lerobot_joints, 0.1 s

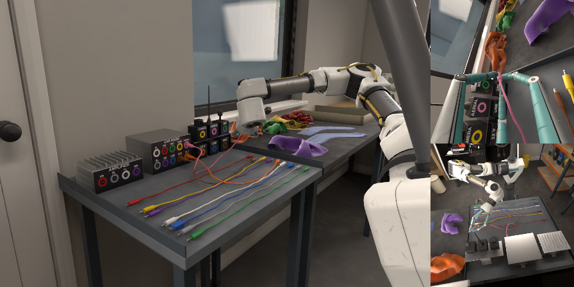R joints 151 47 -121 107 -131 96 100, 759 -402 99, 61 -69 -40, -26 30 -92, 5, tips 0 -18 199, 4 2 199, -5 2 199. Torso joints 100. Base. Camera 87 522 357, 64 -72 -26, -75 -66 0
{"j1.pos": 151.5, "j2.pos": 47.4, "j3.pos": -120.9, "j4.pos": 107.0, "j5.pos": -131.1, "j6.pos": 96.1, "j7.pos": 100.0, "grip.pos": 3, "thumb_x.pos": 0.0, "thumb_y.pos": -17.6, "thumb_z.pos": 198.5, "index_x.pos": 4.0, "index_y.pos": 1.8, "index_z.pos": 198.5, "middle_x.pos": -4.6, "middle_y.pos": 2.5, "middle_z.pos": 198.8, "t1.pos": 100.4, "forward.pos": 0.0, "left.pos": 0.0, "turn_left.pos": 0.0}

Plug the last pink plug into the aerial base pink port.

{"j1.pos": 152.7, "j2.pos": 53.6, "j3.pos": -117.9, "j4.pos": 113.7, "j5.pos": -134.8, "j6.pos": 90.0, "j7.pos": 93.4, "grip.pos": 5, "thumb_x.pos": 0.0, "thumb_y.pos": -5.8, "thumb_z.pos": 195.2, "index_x.pos": -11.0, "index_y.pos": -7.7, "index_z.pos": 191.4, "middle_x.pos": 10.7, "middle_y.pos": -6.1, "middle_z.pos": 191.7, "t1.pos": 100.5, "forward.pos": 0.0, "left.pos": -0.1, "turn_left.pos": 0.0}
